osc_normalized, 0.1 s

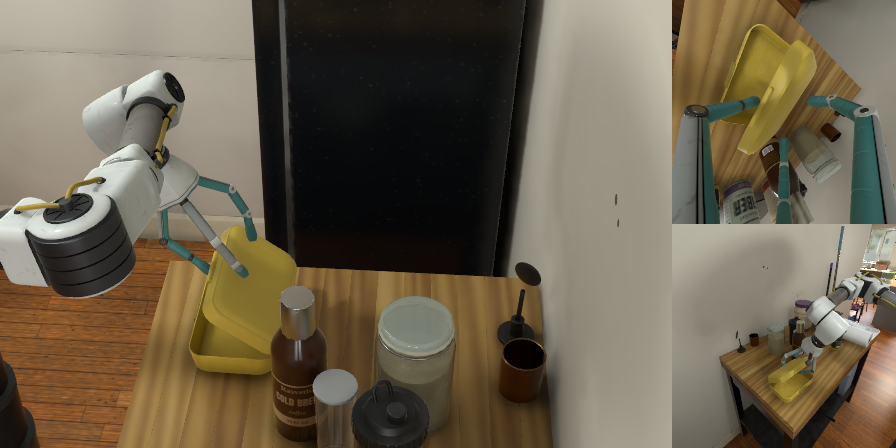R 480 7 152, 52 -2 -85, 85 -2 52, 82, tips 0 -48 199, 41 23 199, -41 24 199. Base. Camera 727 -1244 1288, -5 76 -64, 100 7 0

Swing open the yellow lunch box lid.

[0.123, -0.003, 0.018, 0.007, 0.073, -0.003, 0.06, 0.000, 0.000, 0.000, 0.000, 0.000, 0.000, 0.000, 0.000, 0.000, 0.000, 0.000, 0.000]
